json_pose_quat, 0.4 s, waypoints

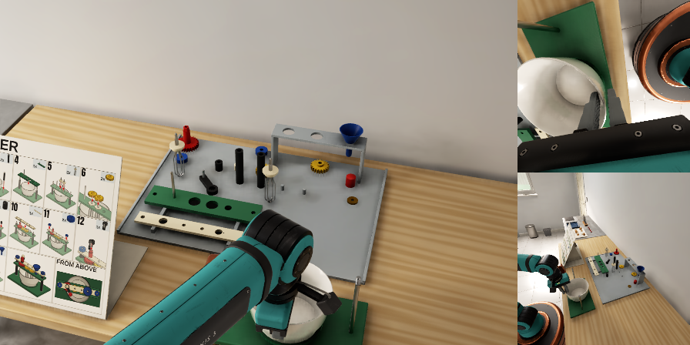R 421 -91 944, 17 1 -99, -98 -10 -17, 14. Base. Camera -219 -282 1801, 74 26 -62, 33 -94 0
{"arm": {"position": [0.421, -0.091, 0.944], "rotation": [0.060, -0.738, 0.670, -0.057], "gripper": 0.014}, "base": [0.000, 0.000, 0.000]}

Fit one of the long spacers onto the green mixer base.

{"arm": {"position": [0.420, -0.091, 0.952], "gripper": 0.034}}
